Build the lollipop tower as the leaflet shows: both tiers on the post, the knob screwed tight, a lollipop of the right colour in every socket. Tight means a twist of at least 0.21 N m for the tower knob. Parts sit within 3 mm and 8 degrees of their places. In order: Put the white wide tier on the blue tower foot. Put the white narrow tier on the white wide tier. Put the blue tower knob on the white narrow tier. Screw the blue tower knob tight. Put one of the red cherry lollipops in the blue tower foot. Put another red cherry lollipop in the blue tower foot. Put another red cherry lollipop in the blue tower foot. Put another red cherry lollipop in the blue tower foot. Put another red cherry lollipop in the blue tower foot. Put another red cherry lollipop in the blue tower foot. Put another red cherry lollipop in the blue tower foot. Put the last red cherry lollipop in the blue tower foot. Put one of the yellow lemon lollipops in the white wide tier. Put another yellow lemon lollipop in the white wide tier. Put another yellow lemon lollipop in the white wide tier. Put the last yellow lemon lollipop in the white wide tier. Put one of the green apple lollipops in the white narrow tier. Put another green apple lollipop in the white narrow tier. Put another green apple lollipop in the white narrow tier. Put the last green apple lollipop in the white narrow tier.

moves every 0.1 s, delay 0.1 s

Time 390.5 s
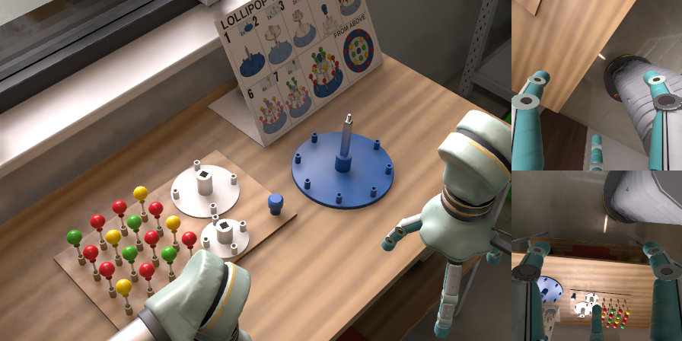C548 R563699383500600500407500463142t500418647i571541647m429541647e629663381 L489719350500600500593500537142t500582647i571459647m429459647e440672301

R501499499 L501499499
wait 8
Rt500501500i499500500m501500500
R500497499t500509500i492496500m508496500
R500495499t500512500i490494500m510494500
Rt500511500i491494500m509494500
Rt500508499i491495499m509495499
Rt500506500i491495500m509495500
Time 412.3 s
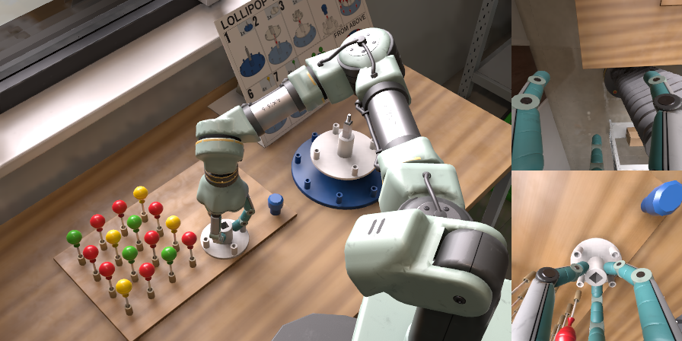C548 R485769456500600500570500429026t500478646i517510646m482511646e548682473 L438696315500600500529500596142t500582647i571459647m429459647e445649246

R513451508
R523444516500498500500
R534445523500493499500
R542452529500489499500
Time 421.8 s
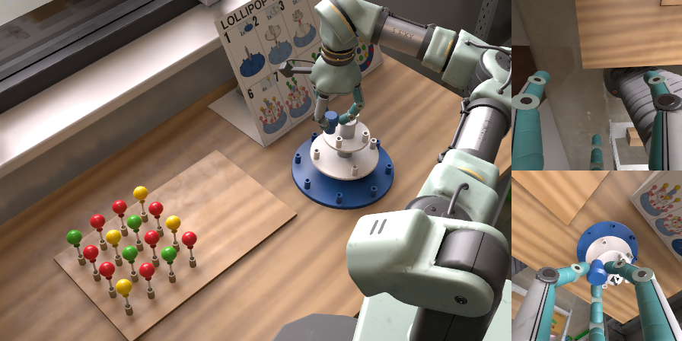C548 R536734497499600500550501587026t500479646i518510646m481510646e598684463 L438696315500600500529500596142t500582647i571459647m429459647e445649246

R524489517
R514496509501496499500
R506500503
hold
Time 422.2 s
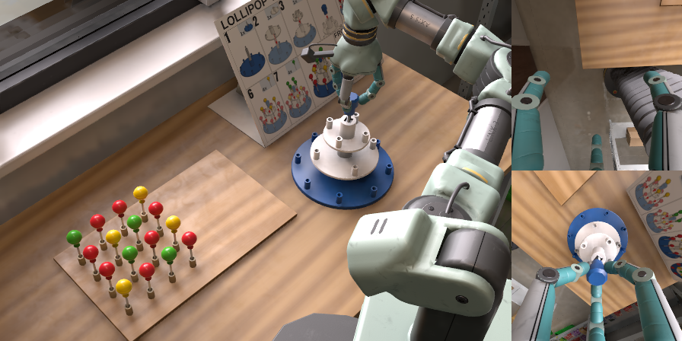C548 R545730504500600500538500593026t500479646i518510646m481510646e601683462 L438696315500600500529500596142t500582647i571459647m429459647e445649246

R501500499500500500500
hold
hold
hold
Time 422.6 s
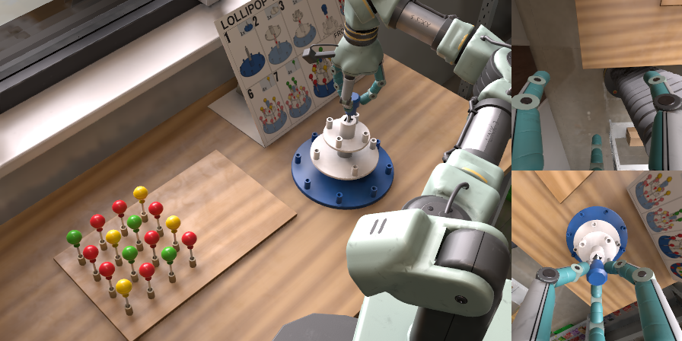C548 R545730505500600500537500593026t500479646i518510646m481510646e601683462 L438696315500600500529500596142t500582647i571459647m429459647e445650246

R500501499t500512494i482490491m517490491
R499504499t500514493i481490490m518490490
R499507499m519489490
R499508499i481489490
R500506499
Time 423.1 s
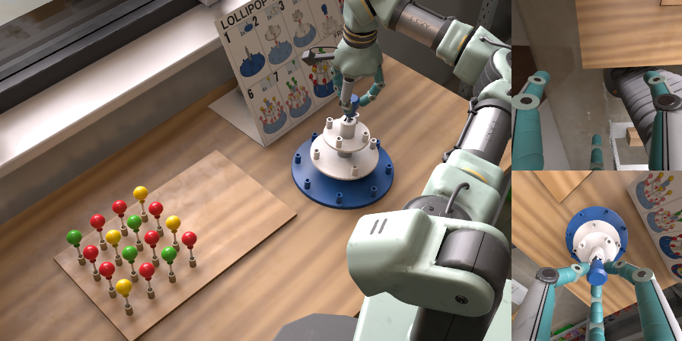C548 R545732505500600500537500593026t500480645i518511646m481510646e601683462 L438696315500600500529500596142t500582647i571459647m429459647e445649246

R501505499500504500500
R501502499500522501500
R501500499500543501500e497509501
R501498499500559500500
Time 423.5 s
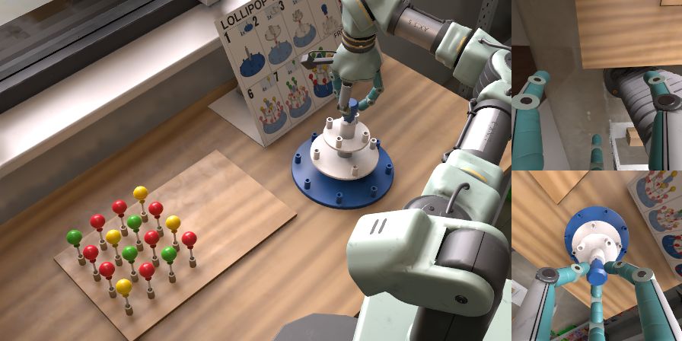C548 R545734505500600500544500590026t500479645i518510646m481510646e601684462 L438696315500600500529500596142t500582647i571459647m429459647e445649246

R500499500500565500500
R501499500500566500500e496507502
R501499500500566500500
R501499500500567500500e495511502
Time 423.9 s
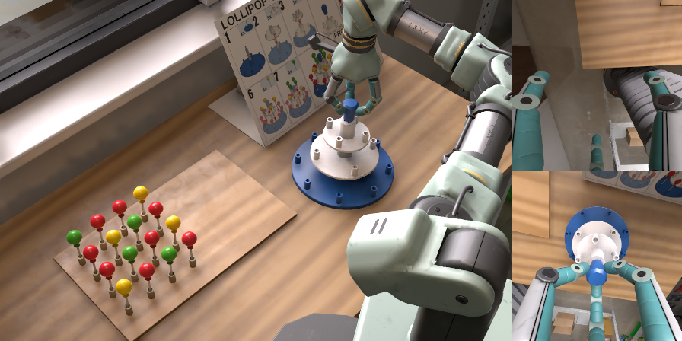C548 R545734505500600500593500537026t500479645i518510646m481510646e600687462 L438696315500600500529500596142t500582647i571459647m429459647e445649246

R501499500500567500500
R501499500501567500500
R502499500500566500500e500499500
R502499499500566500500
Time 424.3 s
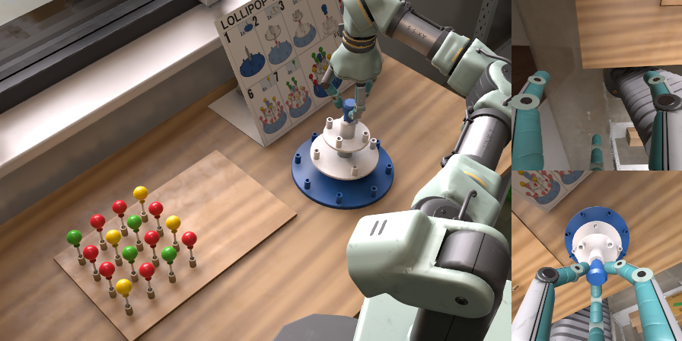C548 R545734505500600500591500459026t500479645i518510646m481510646e600690462 L438696315500600500529500596142t500582647i571459647m429459647e445649246

R502499499500566500500
R502499499500566500500
R502499499500566500500e499498501
R502499499500567500500
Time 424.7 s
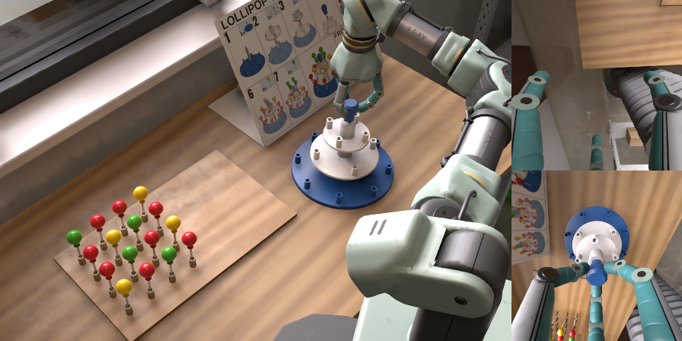C548 R545734505500600500535500406026t500479645i518510646m481510646e600690462 L438696315500600500529500596142t500582647i571459647m429459647e445649246

R502499499500567500500
R502499499500567500500e500499500
R502499499500566500500
R502499498500566500500
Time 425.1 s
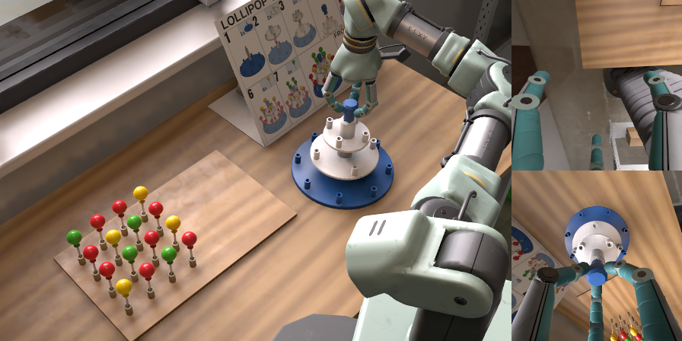C548 R545735505500600500456500410026t500480645i518510646m481510646e600690462 L438696315500600500529500596142t500582647i571459647m429459647e445650246

R501499498500566500500e498501501
R501499498500566500500e499497501
R501499498500566500500
R501499498500567500500
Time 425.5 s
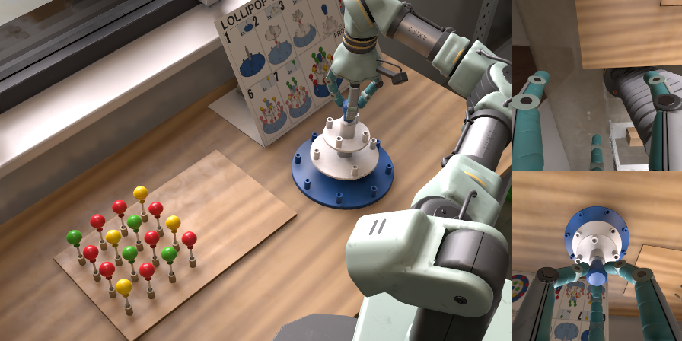C548 R545735505500600500405500468026t500480645i518510646m481510646e600690462 L438696315500600500529500596142t500582647i571459647m429459647e445649246

R501499498500567500500
R501499498500567500500
R501499498500566500500
R501499498500566500500
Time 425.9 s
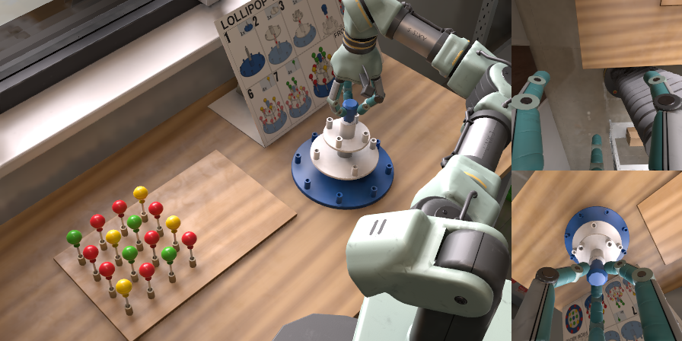C548 R545735505500600500411500546026t500480645i518510646m481510646e600691462 L438696315500600500529500596142t500582647i571459647m429459647e445650246

R500499498500563500500t500510496i485492493m514491493
R500499499500546500500t500503499i495497498m505497498
R501499499500526500500t500499500i501500500m499500500
R501499499500510500500t500498500i502501500m498501500
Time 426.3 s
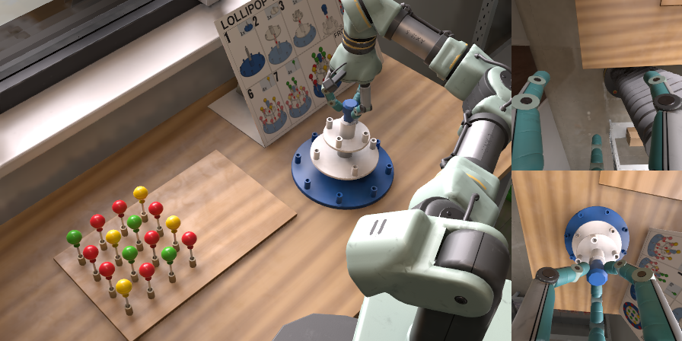C548 R545735505500600500465500594027t500479645i519510646m481511646e599693462 L438696315500600500529500596142t500582647i571459647m429459647e445650246

Rt500497500i502502500m497501500
Rt500496500i503502500m496502500
hold
Ri503502500
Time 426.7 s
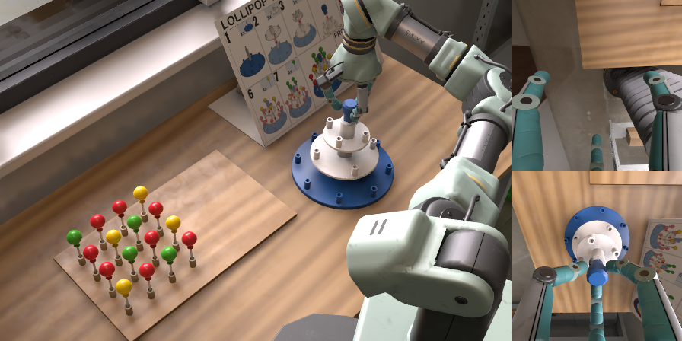C548 R545735505500600500474500596033t500476646i522512646m478512646e599694462 L438696315500600500529500596142t500582647i571459647m429459647e445650246

R500497498500499500500t500498500m498501500
R500497498500494500500t500498501
R501497498500486500500t500498501i501501500m499501500
R501497499500468501500e499497501
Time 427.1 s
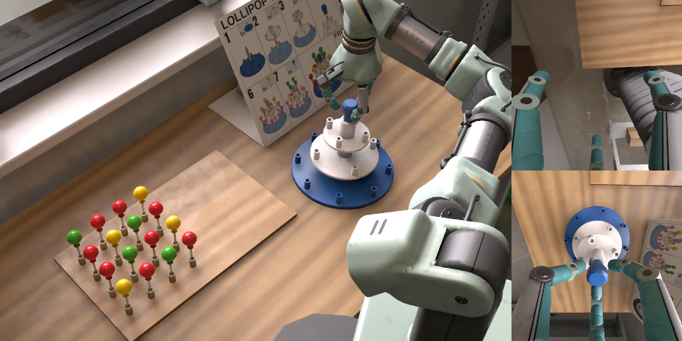C548 R545735505500600500472500596039t500473646i524514646m475514646e599693462 L438696315500600500529500596142t500582647i571459647m429459647e445650246

R501497499500451501500t500499500
R501498499500439500500
R501498499501435500500e501490501
R500498499501433500500
